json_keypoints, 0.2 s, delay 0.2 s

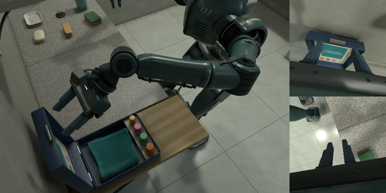R 370 -329 166, 1 18 -98, 100 0 1, 22. L 711 354 342, 84 9 -54, 12 -99 0, 68. Base. Camera 632 701 837, -22 -54 -81, -93 38 0
{"right": {"points": [369.0, -350.5, 284.3, 349.0, -329.4, 165.9, 391.4, -329.4, 166.4]}, "left": {"points": [610.6, 342.5, 406.5, 716.0, 310.1, 341.9, 705.9, 397.6, 341.5]}, "base": [0.0, 0.0, 0.000]}

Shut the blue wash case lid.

{"right": {"points": [369.0, -350.7, 284.0, 349.0, -329.6, 165.7, 391.4, -329.5, 166.1]}, "left": {"points": [645.4, 345.2, 381.8, 751.6, 313.2, 318.3, 741.4, 400.6, 318.1]}, "base": [0.0, 0.1, 0.000]}
